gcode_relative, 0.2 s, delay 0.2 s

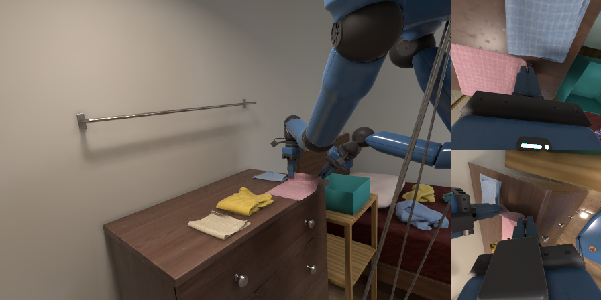R 369 -220 233, 70 0 -72, -66 -38 -65, 8. L 498 -195 225, 3 9 -100, 0 -100 -9, 3. Base. Camera -78 763 558, 70 -69 -18, -71 -70 -10

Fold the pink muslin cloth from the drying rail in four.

T1 G91 G1 X0.0 Y7.2 Z6.7 A-4.9 B-0.4 C4.9 S4.7
T2 G91 G1 X-0.4 Y5.9 Z5.7 A-0.1 B-0.6 C0.0 S5.3
